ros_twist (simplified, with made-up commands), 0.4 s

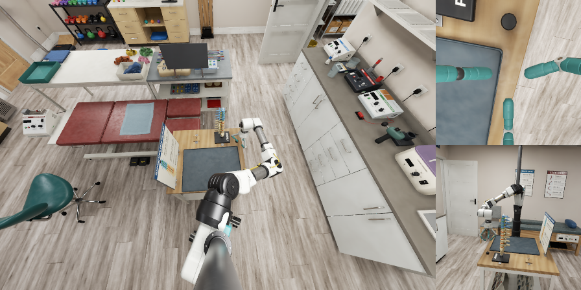R 28 -730 892, 1 1 -100, -100 -10 -1, 47, tips 0 -30 167, 26 15 167, -26 15 167. Base. Head -69 61. Camera -8 -74 2030, 17 -44 -88, -94 -35 0

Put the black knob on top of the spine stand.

twist: {linear: {x: 0.062, y: -0.075, z: -0.077}, angular: {x: -0.01, y: 0.02, z: 0.73}}
gripper: {position: 0.047}
thumb: {thumb_x: 0.000, thumb_y: 0.000, thumb_z: 0.000}
index: {index_x: 0.000, index_y: 0.000, index_z: 0.000}
middle: {middle_x: 0.000, middle_y: 0.000, middle_z: 0.000}
cmd_vel: {linear: {x: 0.000, y: 0.000}, angular: {z: 0.000}}
head: {pan: 0.00, tilt: 0.00}
